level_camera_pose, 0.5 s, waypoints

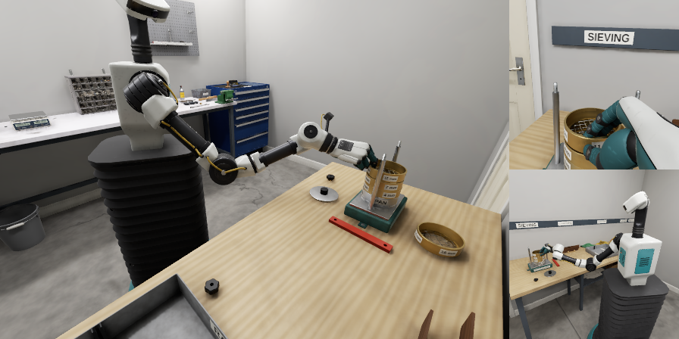R 377 321 675, 69 71 15, 56 -40 -72, 0, tips 15 37 124, 24 52 126, 6 52 125, -10 42 56, -22 42 51. Base. Camera 484, 0 45 89, 100 0 0
R594580419569571515556460428000t500500500i500500500m500500500r500500500l500500500 B500500500

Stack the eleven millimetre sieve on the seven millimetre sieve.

R594581419571569514555458428002t500498500i500502500m500502500 B501500501
